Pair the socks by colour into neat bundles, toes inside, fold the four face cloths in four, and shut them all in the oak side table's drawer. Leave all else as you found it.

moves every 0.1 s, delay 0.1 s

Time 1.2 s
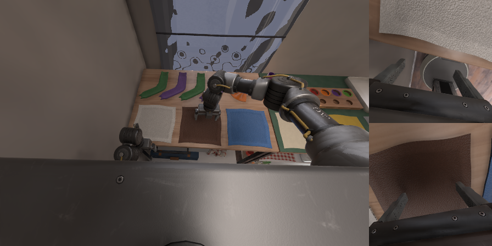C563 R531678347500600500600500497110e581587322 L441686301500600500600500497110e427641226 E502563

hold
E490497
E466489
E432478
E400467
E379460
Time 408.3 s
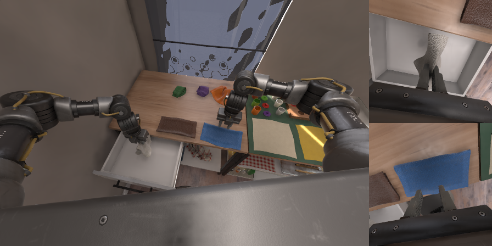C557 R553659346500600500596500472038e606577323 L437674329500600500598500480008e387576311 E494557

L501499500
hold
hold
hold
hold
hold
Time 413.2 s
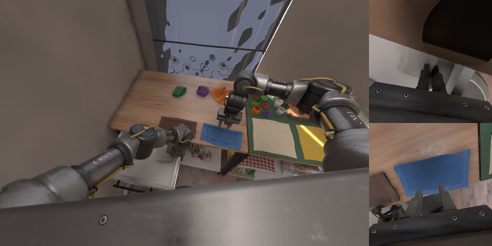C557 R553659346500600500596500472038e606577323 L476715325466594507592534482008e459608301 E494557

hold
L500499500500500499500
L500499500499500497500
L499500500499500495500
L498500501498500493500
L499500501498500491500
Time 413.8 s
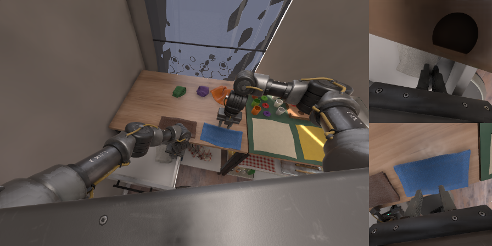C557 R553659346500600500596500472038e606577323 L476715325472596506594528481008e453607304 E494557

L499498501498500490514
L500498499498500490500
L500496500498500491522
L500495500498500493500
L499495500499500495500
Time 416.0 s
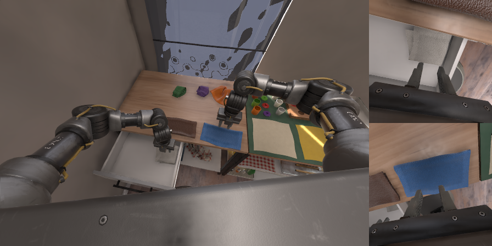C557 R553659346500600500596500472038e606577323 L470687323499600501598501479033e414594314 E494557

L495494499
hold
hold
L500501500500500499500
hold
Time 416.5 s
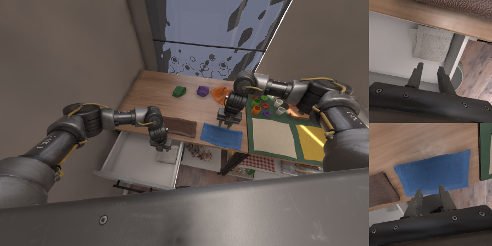C557 R553659346500600500596500472038e606577323 L468685323500600500598500479033e412593314 E494557

hold
hold
L500492501500501501507e501492504
L500484503500503501523e500486507
L501474507500505500500e501478511
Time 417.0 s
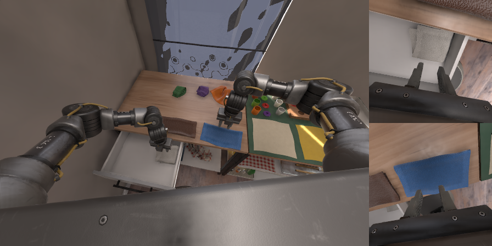C557 R553659346500600500596500472038e606577323 L468683323500600500598500479040e413590315 E494557

L502469510500506500520e502468515
L503469516500508500500e507464516
L507474519499509500500e513465515
L514480524499509500500e520471513
L522484528500509500503
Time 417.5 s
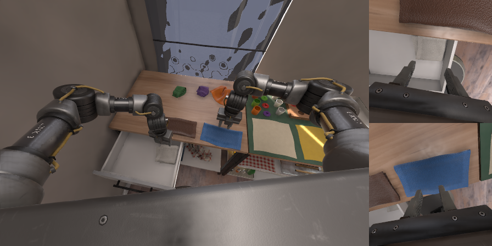C557 R553659346500600500596500472038e606577323 L470670330500600500594500466067e417574322 E494557

L528489530500508500500
L529492529500507500500
L524496523500506500500
L517498516501504500500
L509499509501502500500
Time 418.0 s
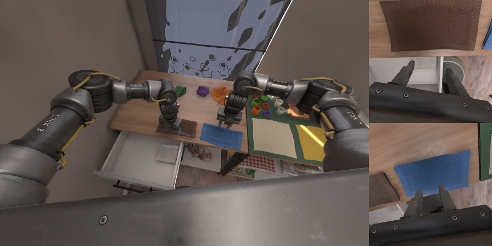C557 R553659346500600500596500472038e606577323 L482665343500600499589500454070e432570324 E494557

hold
hold
hold
B500500498
B500500491
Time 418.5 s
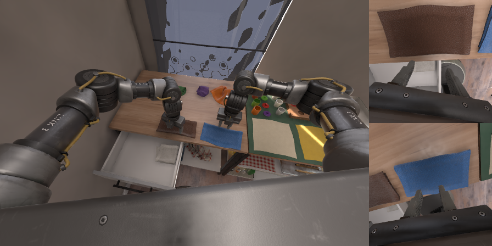C557 R553659346500600500596500472038e606577323 L484665345500600500588500453070e434570324 E494557

B500500480
L501500500 B500500469
R502500499 L502500500 B500500459
B500500450
L501500499 B500500442
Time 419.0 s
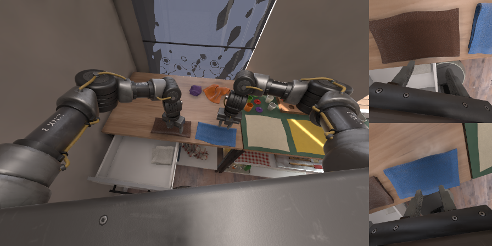C557 R553659345500600500596500472038e609577320 L484665345500600500588500453070e436570326 E494557

L501500499 B500500435
B500500429
R501500499 L501499500 B500500423
B500500421
B500500418
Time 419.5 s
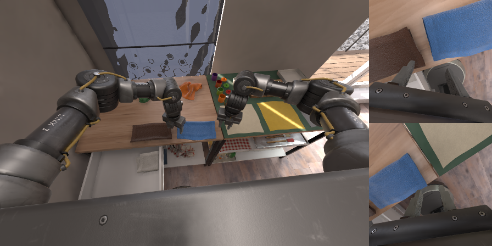C557 R554659345500600500596500472038e610577319 L485665345500600500588500453070e437570326 E494557

B500500417
B500500417
B500500419
B500500424
B500500428
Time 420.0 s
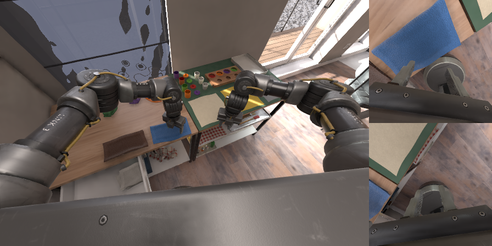C557 R554659345500600500596500472038e609577320 L485665345500600500588500453070e437570326 E494557

B500500434
B500500441
R499499500 B500500449
L499500500 B500500458
B500500468
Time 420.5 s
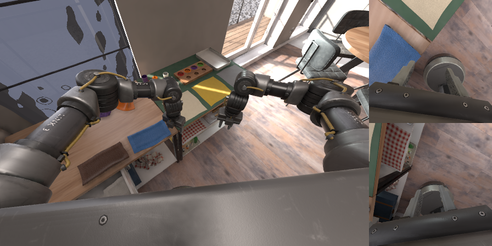C557 R553659345500600500596500472038e608577321 L485665345500600500588500453070e435570325 E494557

R499500500 L498500500 B500500479
R498500501 B500500489
L498500499 B505500497
B516500500
R499500501 B532500500
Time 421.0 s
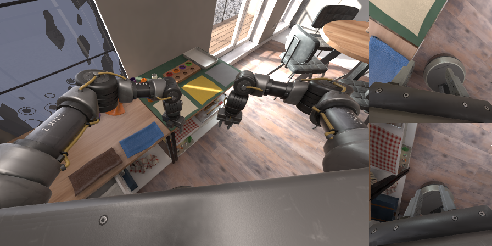C557 R553658346500600500596500472038e606577325 L484665346500600501588501453070e433570327 E494557

B545500500
B554500501
L500502503 B557500501
B557500500
B549500500
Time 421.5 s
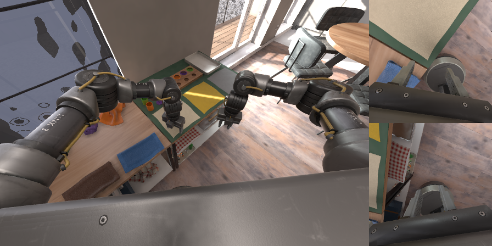C557 R553659345500600500596500472038e606577325 L484665345500600500588500453070e433570327 E494557

B536500500
B521500500
B507500501
B500500507
B499500515
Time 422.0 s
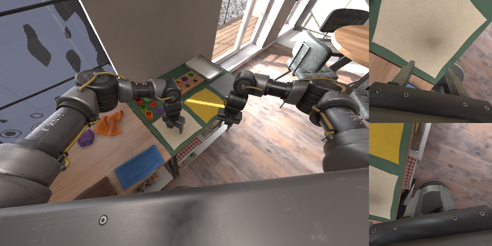C557 R553659345500600500596500472038e606577322 L484665345500600500588500453070e433570323 E494557

B500500524
L498502502 B500500533
R498501502 B500500541
B500500548
B500500554
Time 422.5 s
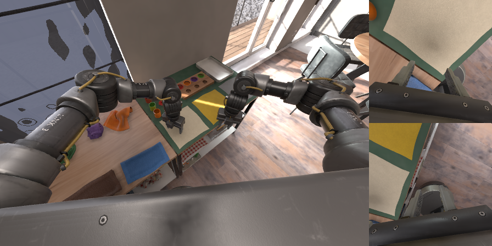C557 R553659345500600500596500472038e604577324 L484665345500600500588500453070e431570323 E494557

R499499500500499500500 L499499499 B500500561
B500500568
B500500572
L499500500 B500500576
B500500579
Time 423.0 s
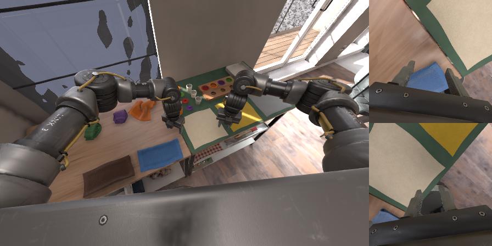C557 R553659346500600500596500473038e603577326 L484665345500600500588500453070e430570322 E494557

B500500584
L499500500 B500500585
R499500500 B500500585
B500500586
B500500585
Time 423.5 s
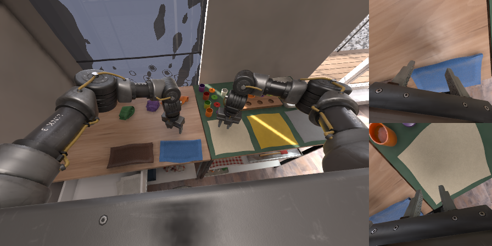C557 R552659346500600500596500473038e602577326 L484665345500600500588500453070e430570322 E494557

B500500583
B500500581
B500500577
B500500573
B500500567
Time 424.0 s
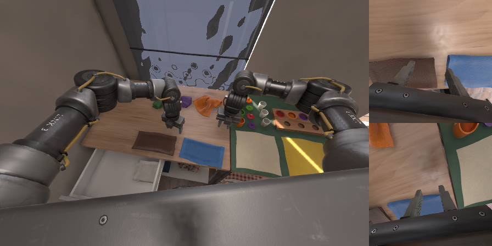C557 R553659346500600500596500473038e603577326 L484665345500600500588500453070e430570322 E494557

R501500499 B500500561
L501499500 B500500555
B500500548
B500500540
L501500499 B500500533
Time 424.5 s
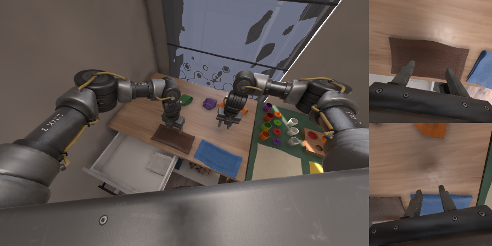C557 R553659346500600500596500473038e605577325 L484665345500600500588500453070e432570323 E494557

B500500524
R501500499 B500500516
R502500499500501500500 L502500500 B500500507
hold
hold
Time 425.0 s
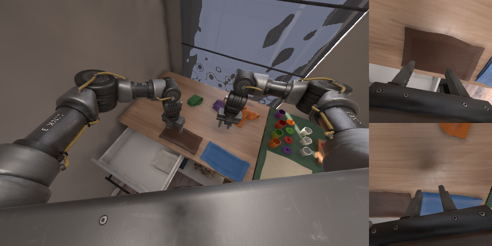C557 R553659346500600500596500472038e606577323 L484665345500600500588500453070e434570324 E494557

hold
hold
L502503498
L505508497
L508515495500501500500
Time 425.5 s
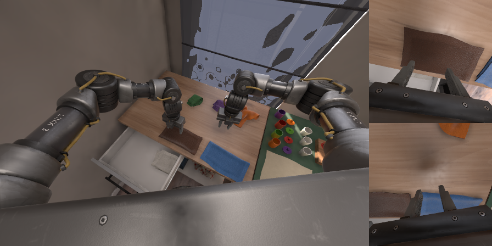C557 R553659346500600500596500472038e606577323 L485666345500600500588500453070e435571324 E494557

L509520494
L509523494
L508524495
L506524497500501500500
L504524497
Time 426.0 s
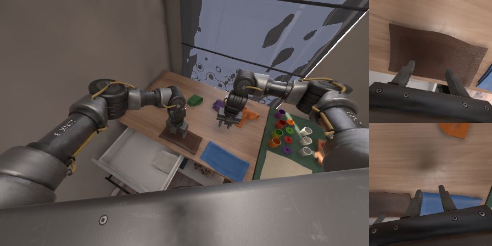C557 R553659346500600500596500472038e606577323 L489677342500600500588500452070e441579321 E494557

L502519499
L501513499
L500506500
L500502500
hold
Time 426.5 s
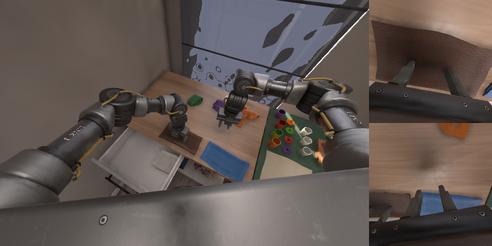C557 R553659346500600500596500472038e606577323 L490684342500600500588500452070e443583320 E494557

hold
L500501500
L500503500
hold
hold
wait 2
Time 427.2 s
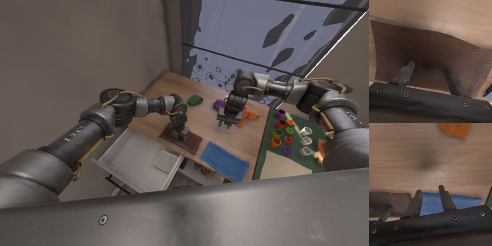C557 R553659346500600500596500472038e606577323 L490685342500600500588500452070e443584320 E494557

hold
L500502500
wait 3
L500502500500500499494
hold
L500501500500500500494
hold
L500502499500500500495
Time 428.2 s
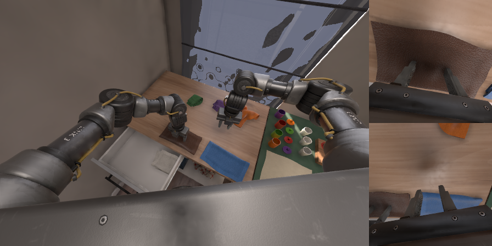C557 R553659346500600500596500472038e606577323 L490685342500600500588500452064e443584320 E494557

hold
hold
hold
L499501500500500500495
hold
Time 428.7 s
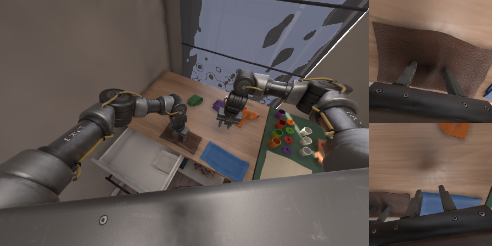C557 R553659346500600500596500472038e606577323 L490685342500600500588500452056e443584320 E494557

hold
hold
L500502500500500500495
hold
hold
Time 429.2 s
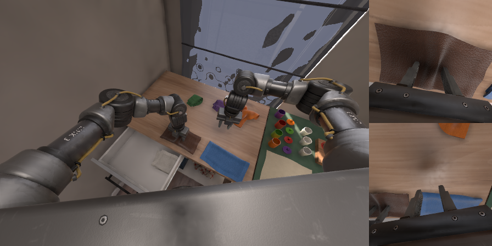C557 R553659346500600500596500472038e606577323 L490685342500600500588500452051e443584320 E494557

hold
L500501500500500500495
hold
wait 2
L499502499500500500495
hold
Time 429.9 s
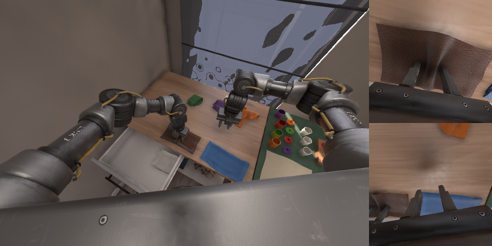C557 R553659346500600500596500472038e606577323 L490685342500600500588500452041e443584320 E494557

hold
hold
L500501500499500500495
hold
hold
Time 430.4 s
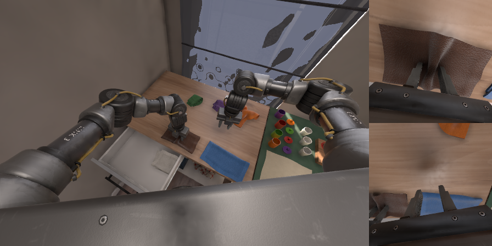C557 R553659346500600500596500472038e606577323 L490684342500600500588500452037e443584320 E494557

hold
L500502500500500500494
hold
hold
hold
L499502499500500500495
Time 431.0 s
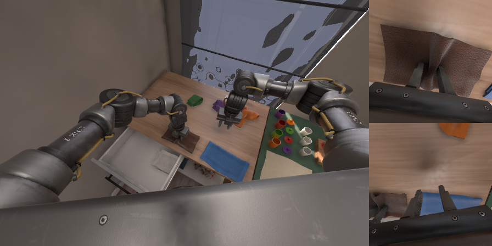C557 R553659346500600500596500472038e606577323 L490685342500600500588500452031e443584320 E494557

hold
hold
hold
L499502500500500500494
hold
L499502500
